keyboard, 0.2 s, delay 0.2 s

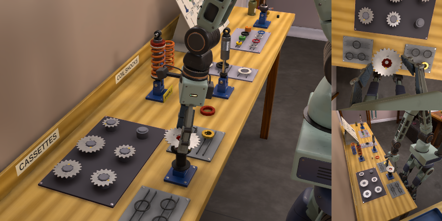R 41 676 969, -15 99 1, 0 -1 100, 97. Base. Camera 806, 0 53 85, 100 0 0

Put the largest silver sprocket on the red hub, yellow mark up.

> f2 s1 l3 x5
